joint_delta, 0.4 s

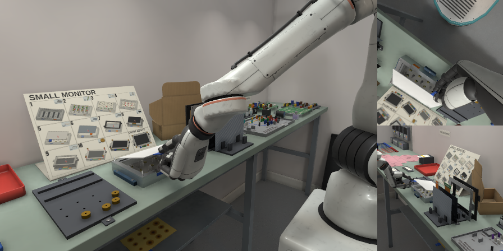R joints -49 -6 134 -68 44 -100, 513 238 94, 98 -1 -20, -20 -2 -98, 0, tips 22 57 176, 34 75 178, 10 74 177, -14 60 79, -31 59 72. Torso joints 405. Base. Camera 34 639 339, 66 -70 -25, -73 -68 -2

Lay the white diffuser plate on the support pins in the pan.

R499520514453487566500t503528488i497487495m498490494r500500500l501500500 B500500500
